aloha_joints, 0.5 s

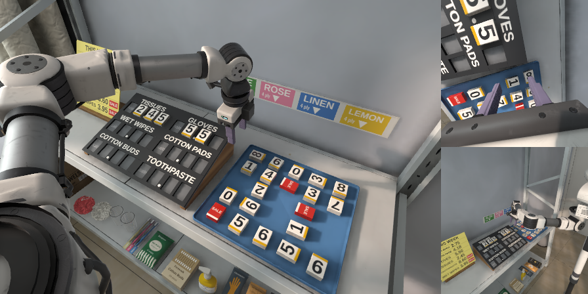R joints -59 99 91 100 89 78 -129, 792 79 137, 20 -1 -98, 98 -4 20, 54. Torso joints 576. Base. Camera 277 -149 567, 66 36 -66, 50 -87 2
[-1.036, 1.731, 1.591, 1.749, 1.546, 1.366, -2.255, 0.49, 0.576, 0.000, 0.000, 0.000]

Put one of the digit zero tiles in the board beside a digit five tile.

[-0.627, 1.693, 1.661, 1.432, 1.480, 1.456, -2.309, 0.49, 0.576, 0.000, 0.000, 0.000]
